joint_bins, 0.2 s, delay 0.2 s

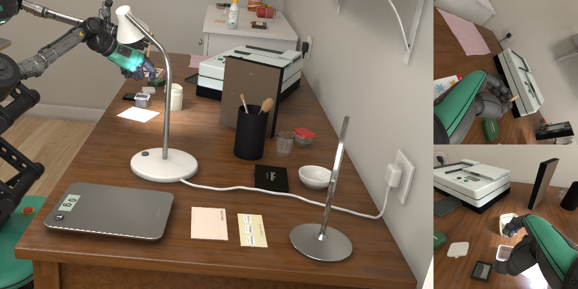R joints 45 27 -61 114 11 -68 90, 492 66 95, 13 54 -83, 99 -14 6, 60, tips 15 9 125, 24 84 125, 6 84 125, -10 40 66, -22 40 59. L joints -35 47 23 116 -6 4 153, 476 379 142, 71 -70 -3, -68 -71 19, 0, tips 14 -41 124, 23 -53 125, 5 -53 125, -11 -43 56, -22 -42 51. Torso joints 220. Base. Camera 737 -1382 529, 1 91 -41, 100 3 9

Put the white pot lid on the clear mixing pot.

141 114 121 119 135 112 111 159 128 128 128 128 128 128 128 128 128 128 128 128 128 128 128 128 128 128 128 128 128 128 0 128 128 128 128 128 128 128 128 128 128 128 128 128 128 128 128 128 128 128
